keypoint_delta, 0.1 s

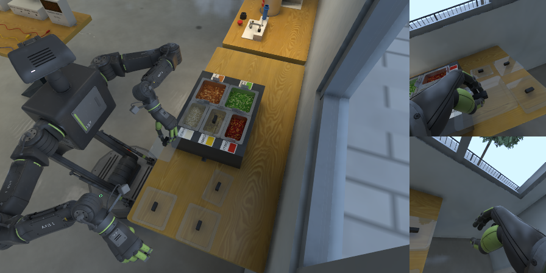R -199 813 109, 25 96 -9, 69 -24 -69, 25, tips 15 27 124, 24 66 125, 7 67 125, -10 40 66, -21 39 60. L -173 851 531, -12 93 -35, -95 0 32, 11, tips 15 -35 124, 24 -60 125, 6 -61 125, -10 -43 56, -22 -42 51. Base. Camera 1065, -1 84 54, 100 1 0

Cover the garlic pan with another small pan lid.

R500500501501500500501499500t500500500i500500500m500500500r500500500l500500500 L527501548510500497489500504t502484494i498509497m499508497r500501500l500500500 B500500500
